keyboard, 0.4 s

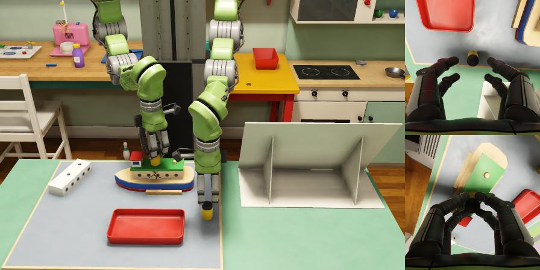R -147 677 1008, 0 100 0, 52 0 -85, 8, tips 18 -12 147, 18 12 147, -18 13 147, -18 -13 146. L 11 708 854, 0 100 0, -1 0 100, 51, tips 19 33 147, 18 -33 147, -18 -34 146, -18 33 147. Base. Camera 1585, 0 52 85, 100 0 0

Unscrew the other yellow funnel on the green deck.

R> q1 x8 thumb 0 7 -3 index 0 -10 -5 middle 0 -11 -5 ring 0 11 -5
